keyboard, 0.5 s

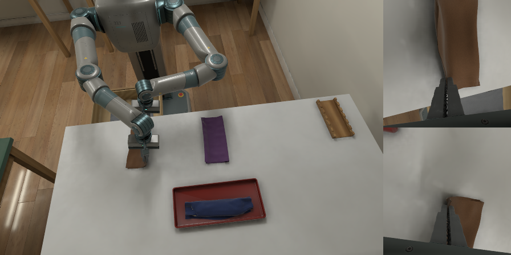R -277 1037 451, -16 98 -12, -98 -17 -7, 3. L -289 1036 648, -18 98 -2, -98 -18 -8, 3. Base. Camera 1934, -5 86 51, 100 6 0

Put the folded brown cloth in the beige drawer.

R> a11 r40 s1 l2 x3 L> a11 r40 s1 l2 x1
